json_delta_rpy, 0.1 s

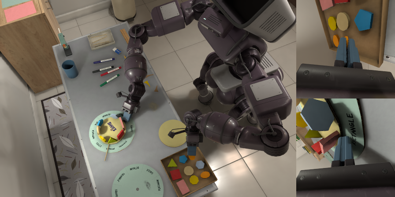R 876 110 19, 58 40 -70, -58 -40 -71, 0. L 656 434 68, 31 64 -71, -31 -63 -71, 3. Camera 933 771 1260, -14 -50 -85, -92 38 -7

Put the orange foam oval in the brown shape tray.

{"left": {"position": {"x": -3.0, "y": 0.9, "z": -6.6}, "grip": 0.00}}
